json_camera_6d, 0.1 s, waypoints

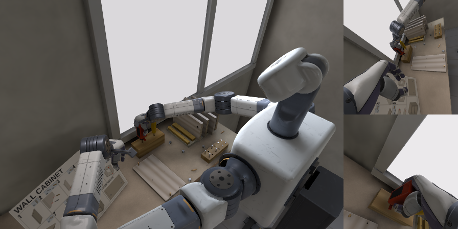R -161 91 1256, -6 75 65, -68 -51 53, 36, tips 15 22 124, 21 73 125, 4 74 124, -12 70 121, -28 72 109. L -200 182 885, -3 77 64, -12 63 -77, 26, tips 15 -26 125, 24 -67 125, 6 -67 125, -10 -40 66, -21 -39 60. Base. Camera 1031, 4 -77 -64
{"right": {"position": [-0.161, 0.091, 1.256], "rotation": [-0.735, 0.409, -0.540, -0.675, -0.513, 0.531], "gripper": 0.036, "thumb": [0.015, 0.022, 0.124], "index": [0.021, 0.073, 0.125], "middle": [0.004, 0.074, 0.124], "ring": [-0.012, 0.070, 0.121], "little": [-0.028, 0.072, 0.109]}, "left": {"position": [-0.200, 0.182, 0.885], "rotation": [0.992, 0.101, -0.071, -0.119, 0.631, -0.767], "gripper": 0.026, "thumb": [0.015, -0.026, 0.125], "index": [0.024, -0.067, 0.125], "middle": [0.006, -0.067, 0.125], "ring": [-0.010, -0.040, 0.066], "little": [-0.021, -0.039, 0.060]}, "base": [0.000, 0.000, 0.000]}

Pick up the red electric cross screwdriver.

{"right": {"position": [-0.162, 0.089, 1.256], "rotation": [-0.736, 0.410, -0.539, -0.674, -0.519, 0.525], "gripper": 0.022, "thumb": [0.019, 0.057, 0.112], "index": [0.020, 0.057, 0.121], "middle": [0.004, 0.064, 0.122], "ring": [-0.012, 0.069, 0.121], "little": [-0.028, 0.072, 0.109]}, "left": {"position": [-0.200, 0.182, 0.886], "rotation": [0.992, 0.102, -0.073, -0.122, 0.632, -0.766], "gripper": 0.024, "thumb": [0.015, -0.029, 0.125], "index": [0.024, -0.065, 0.125], "middle": [0.006, -0.065, 0.125], "ring": [-0.010, -0.040, 0.066], "little": [-0.021, -0.039, 0.059]}, "base": [0.000, -0.001, 0.000]}
